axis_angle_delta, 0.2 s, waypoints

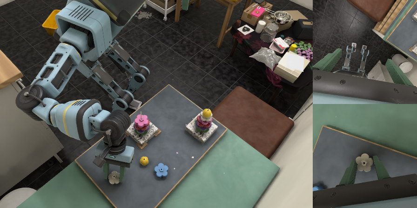R 435 -657 47, 11 -44 -89, -97 -23 0, 41. L 431 -35 345, 0 0 -100, 0 -100 0, 110. Base. Camera 648 -824 835, -22 52 -83, 90 42 2

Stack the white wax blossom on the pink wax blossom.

right position: 0.0 2.1 3.4; rotation: 0.05 0.03 -1.00 1.5; gripper: 3.1
left position: 0.0 0.0 0.0
base: 0.0 0.0 0.0
